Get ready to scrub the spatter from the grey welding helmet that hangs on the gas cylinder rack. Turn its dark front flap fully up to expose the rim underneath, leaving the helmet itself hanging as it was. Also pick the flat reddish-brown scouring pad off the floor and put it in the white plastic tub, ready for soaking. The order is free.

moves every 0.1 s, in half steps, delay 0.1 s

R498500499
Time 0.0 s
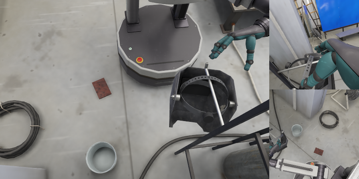C567 R580645338469553421405488530093t515490622i521603619m504605623r487605619l472601598e608628392

Rt500498500i500502499
Rt500491498i500510495m500506497r500503499
Rt499482493i500519488m500514492r500507496l499506496
Rt500478487i500521485m500521486r500519488l499511492
Rt501482485i500516485m500519485r500520485l498517485
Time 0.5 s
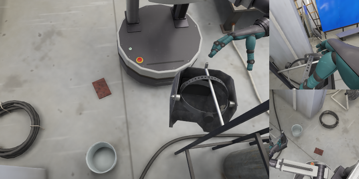C567 R580645339469553421405488530093t514477618i521618612m504615618r487610617l471605596e608628392

Rt499491491i500509490m500511490r500516487l498515485
Rt500496495m500507493r500507493
Rt500499498r500505495l499504494
Rm501500500r500501499
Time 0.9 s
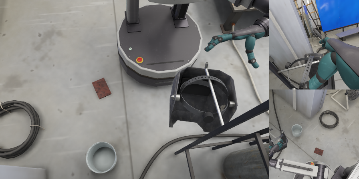C567 R580645339469553421405488530093t514463606i521630599m504631604r487629602l469621580e608628392

R487490483495498497500t500503501i500497503m500494505r500495505l502496505
R467474462487498495500t500507504i500493507m500490508r500493506l501496505
R444454441477496491500t500509508i500490509m500495505r500494505l501496505
R427438428471494490500t500505504i500495504m500495504r500494504l501496504
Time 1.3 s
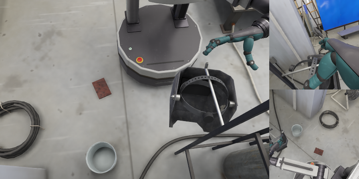C567 R576642333471549418405493529093t515468608i521625604m504625609r487625606l470619584e605626390

R414430423465492488500t500504504i500495504m500496503r500496503
R406428423463490487500t500503503l501498502
R403430425462488486500t500507504m500499500
R399434428460488485500t500500501m500500501l500501499
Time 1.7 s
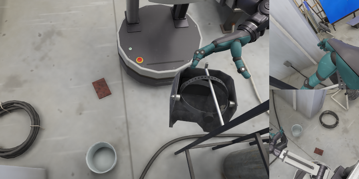C567 R558626317480530407403508523093t515473614i521619609m504620613r487621609l471615587e589619382

R392442428458488484500t500501501i500499500m500500501l500500501
R387452432456486483500t500506502i500495502m500497501
R384468445457486482500t500498499i500501500m500499500
R379486458458484480500t500497499i500501500
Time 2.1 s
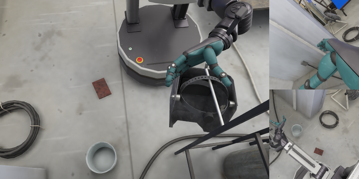C567 R536614302491502400403524509093t515479617i521616610m504619614r487621610l471615588e568615374

R377510473461484476500t500496498m500502500
R377536484464486471500t500499499m500501500
R379562493467486469500
R384584498473484467500
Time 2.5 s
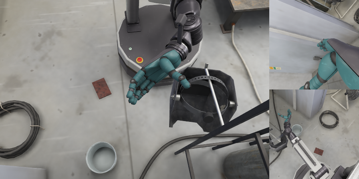C567 R511617297500475403409541489093t515475615i521618610m504620613r487621610l471615588e543623372

R391598507481484465500
R400604515488486462500
R415596521494490464500
R436582522500492469500
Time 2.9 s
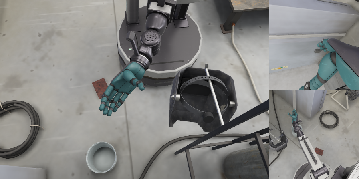C567 R489636300503460408425559472093t515475615i521618610m504620613r487621610l471615588e521639375

R447570522502494473500
R453568521501494475500
R453570523507494474500
R455572529509496473500
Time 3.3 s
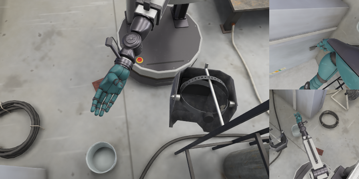C567 R478649305500460409439573468093t515475615i521618610m504620613r487621610l471615588e509648380

R453574532511496469500
R449578539514496464500
R445588549517496459500
R447588557523498458500
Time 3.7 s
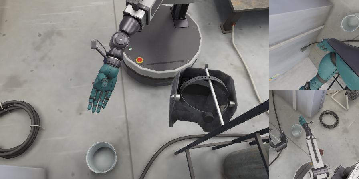C567 R467665313494468405460587473093t515475615i521618610m504620613r487621610l471615588e499654386

R451584562525500459500
R458578566526502460500
R464576567527504458500
R469572568529506459500
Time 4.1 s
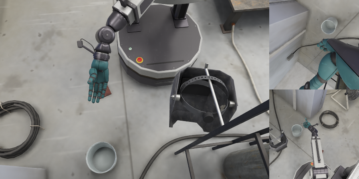C567 R458684326487487402489599488093t515475615i521618610m504620613r487621610l471615588e488658395

R471570569530506462500
R473568568530506462500
R474564566530506462500
R475564569532508463500
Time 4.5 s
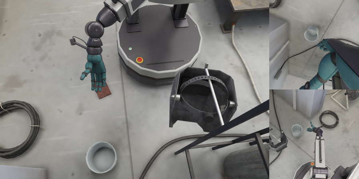C567 R452700342482511402518598508093t515475615i521618610m504620613r487621610l471615588e478660403

R477564570532508463500
R479562569533508464500
R480562568533508464500
R480562568533508464500
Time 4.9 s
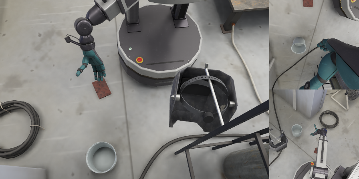C567 R447714358483537409544585527093t515475615i521618610m504620613r487621610l471615588e467663408

R479560569532508466500
R480560568532508466500
R480560568533508464500
R480560568533508464500
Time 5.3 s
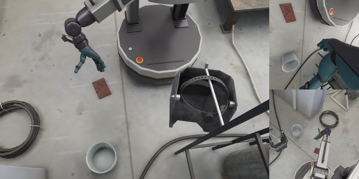C567 R443728374491561421567563540093t515475615i521618610m504620613r487621610l471615588e455670412

R480558568532508466500
R482560566532510466500
R481560563532510466500
R481560563532508466500
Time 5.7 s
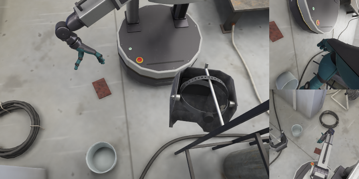C567 R440742390504578437583533546093t515475615i521618610m504620613r487621610l471615588e440681415

R482556561532508466500
R485546549526506472500
R489532533519504481500
R495516516511502490500
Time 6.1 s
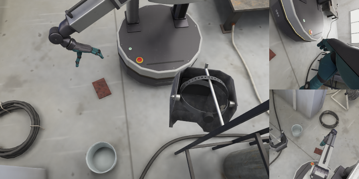C567 R437753403520586453589504545093t515475615i521618610m504620613r487621610l471615588e427695419

hold
R499500497
hold
hold
hold
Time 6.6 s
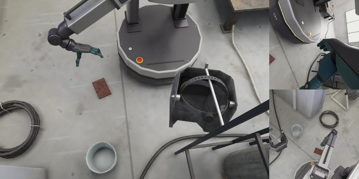C567 R437754404522587455590500544093t515475615i521618610m504620613r487621610l471615588e424699419

hold
hold
R502498497
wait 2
R500500500
hold
R500506500
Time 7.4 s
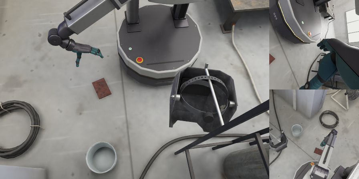C567 R437754404522587455590500544093t515475615i521618610m504620613r487621610l471615588e424698419

R501512498e499512502
R501520498e500520500
R501526498e500528500
R500532500e499534502
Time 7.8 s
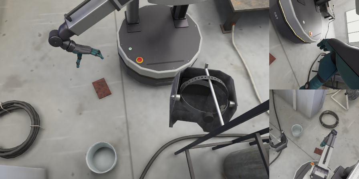C567 R437757404522587455590500544093t515475615i521618610m504620613r487621610l471615588e424701419

R500538500e499538502
R500544500e499544502
R501550498e500550500
R501554498e500554500
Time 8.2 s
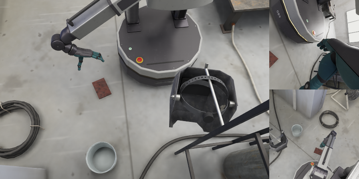C567 R437766404522587455590500544093t515475615i521618610m504620613r487621610l471615588e424709419

R501548498e500550500
R500546500e499548502
R500546500e499548502
R500548500e499550502
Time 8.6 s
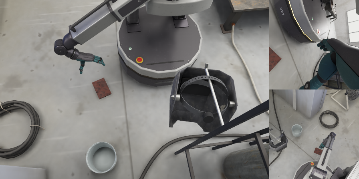C567 R437777404522587455590500544093t515475615i521618610m504620613r487621610l471615588e424720419

R501548498e500548500
R501546498e500546500
R500546500e500546500
R500538500e499540502
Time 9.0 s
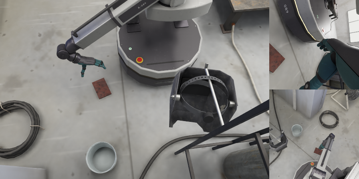C567 R437787403522587455590500544093t515475615i521618610m504620613r487621610l471615588e424730418

R502540501e501540503
R502540501e502540501
R500538500e500538500
R501532498e500534500
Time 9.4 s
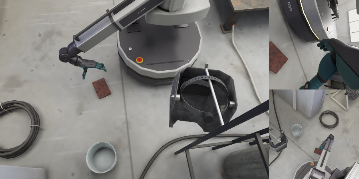C567 R437796404522587455590500544093t515475615i521618610m504620613r487621610l471615588e424739419

R501538498e500540500
R500542500e500544500
R500544500e499546502
R500544500e500546500
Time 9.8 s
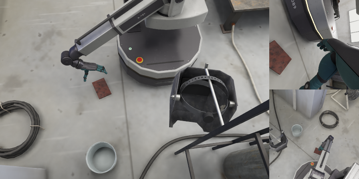C567 R437804404522587455590500544093t515475615i521618610m504620613r487621610l471615588e424747419

R501548498e500548500
R500548500e500548500
R500546500e500546500
R500542500e500542500
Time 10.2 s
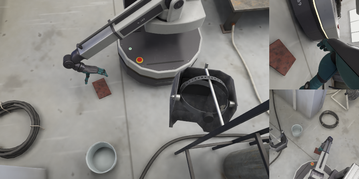C567 R437814404522587455590500544093t515475615i521618610m504620613r487621610l471615588e424757419

R501536498e500536500
R500534500e500534500
R500530500e500532500
R500534500e500536500
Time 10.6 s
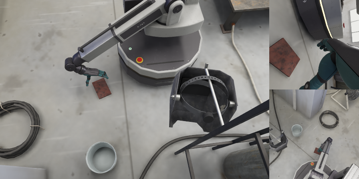C567 R437822404522587455590500544093t515475615i521618610m504620613r487621610l471615588e424765419

R500542500e500542500
R500540500e497540501
R500542500e500542500
R500542500e500544500
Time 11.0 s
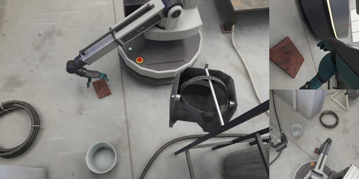C567 R437830404522587455590500544093t515475615i521618610m504620613r487621610l471615588e424773419

R500544500e500544500
R501540498e500540500
R501538498e500538500
R500538500e500538500
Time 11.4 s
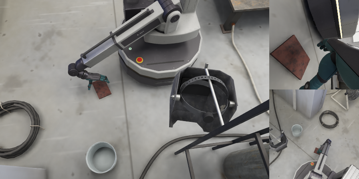C567 R437839403522587455590500544093t515475615i521618610m504620613r487621610l471615588e424783419

R500534500e499536502
R500530500e500532500
R500524500e502528501
R500518500
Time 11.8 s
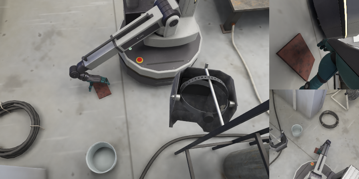C567 R437846403522587455590500544093t515475615i521618610m504620613r487621610l471615588e424790419

R500510500e499510502
R500506500
hold
hold
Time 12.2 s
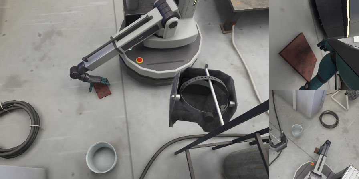C567 R437848404522587455590500544093t515475615i521618610m504620613r487621610l471615588e424793419

R507512504
R513522510
R514524511
R513518510
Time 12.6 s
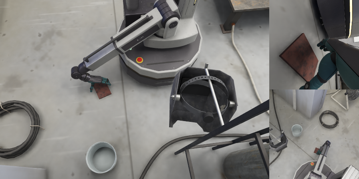C567 R439851405522587455590500544093t515475615i521618610m504620613r487621610l471615588e425795419

R509510505
R503504502
hold
hold
hold
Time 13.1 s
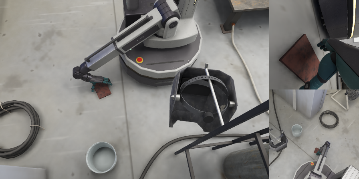C567 R440853406522587455590500544093t515475615i521618610m504620613r487621610l471615588e427797421

hold
R499500502
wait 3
R500502500
R500508500
R500512500
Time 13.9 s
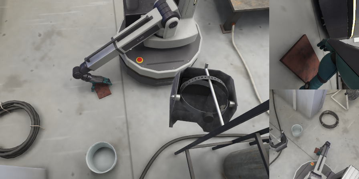C567 R440853406522587455590500544093t515475615i521618610m504620613r487621610l471615588e427797421

R500512500
R500510500
R500510500
R500512500
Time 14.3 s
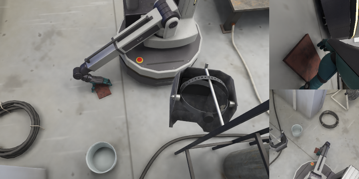C567 R440856406522587455590500544093t515475615i521618610m504620613r487621610l471615588e427799421

R500512500
R500510500
R500498500
hold
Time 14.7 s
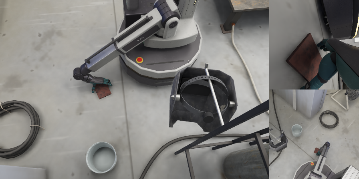C567 R440858406521587455590501544093t513475615i521618610m504620613r487621610l471615588e427801421

Rt502498500
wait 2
Rt502499499
Rt501504501i500497502m500497502r500498502l501497503
Rt501508502i500494504m500493504r500494504l501494505
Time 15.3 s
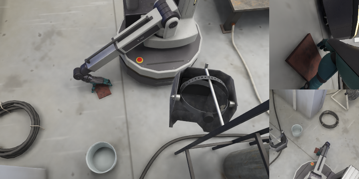C567 R440857406522587455590500544093t515474615i521618610m504620614r487621610l471615588e427801421

Rt501510504i500491506m500491506r500491506l500491507
Rt501512506i500489507m500490507r500490507l500490507
Rt501512506i500488507m500489506r500489506l500491506
Rt501510505i500491505m500495503r500494503l500496503
